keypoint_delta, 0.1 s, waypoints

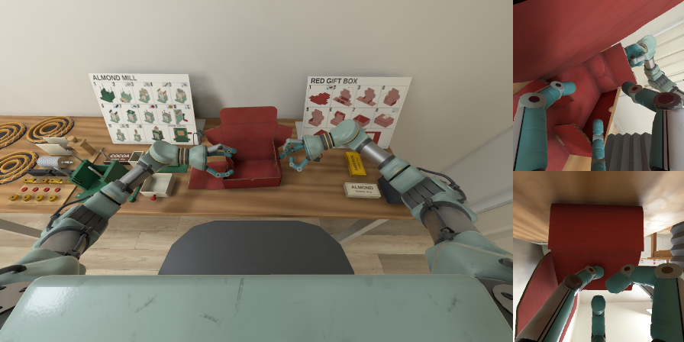R 98 507 420, -89 44 -6, -16 -43 -89, 10, tips 0 0 147, 17 9 109, -16 9 109. L -101 517 415, 94 30 15, 30 -95 5, 77, tips 0 47 147, 40 -23 147, -40 -24 147. Base. Head 0 55. Camera 617, 0 82 57, 100 0 0

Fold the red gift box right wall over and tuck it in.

R490504501498497506505509492t500500500i500500500m500500500 L499510502504488501495515497t500500500i508480499m500494500 B500501500 E501500
